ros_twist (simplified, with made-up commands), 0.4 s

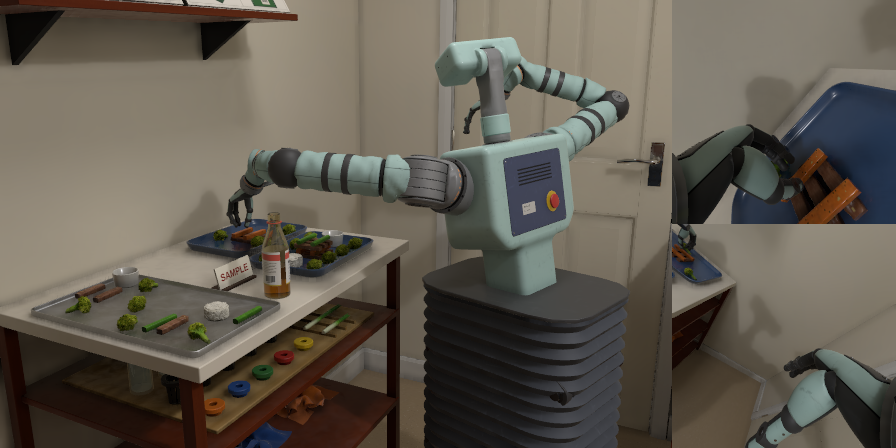R 355 -341 277, 0 0 -100, 100 0 0, 81, tips 13 -10 103, 18 89 104, 3 90 105. L 705 285 52, 0 0 -100, -97 -26 0, 19, tips 13 -24 104, 20 -55 105, 6 -55 105. Base. Camera -819 1306 508, 72 -65 -25, -67 -74 -2

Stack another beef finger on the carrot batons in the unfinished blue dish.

right_twist: {linear: {x: -0.001, y: 0.000, z: 0.000}, angular: {x: 0.00, y: 0.00, z: 0.00}}
right_gripper: {position: 0.081}
right_thumb: {thumb_x: 0.000, thumb_y: 0.000, thumb_z: 0.000}
right_index: {index_x: 0.000, index_y: 0.000, index_z: 0.000}
right_middle: {middle_x: 0.000, middle_y: 0.000, middle_z: 0.000}
left_twist: {linear: {x: -0.145, y: 0.151, z: 0.104}, angular: {x: 0.01, y: -0.01, z: 0.43}}
left_gripper: {position: 0.044}
left_thumb: {thumb_x: 0.000, thumb_y: 0.036, thumb_z: 0.000}
left_index: {index_x: 0.000, index_y: -0.037, index_z: 0.000}
left_middle: {middle_x: -0.001, middle_y: -0.037, middle_z: 0.000}
cmd_vel: {linear: {x: 0.000, y: 0.000}, angular: {z: 0.000}}
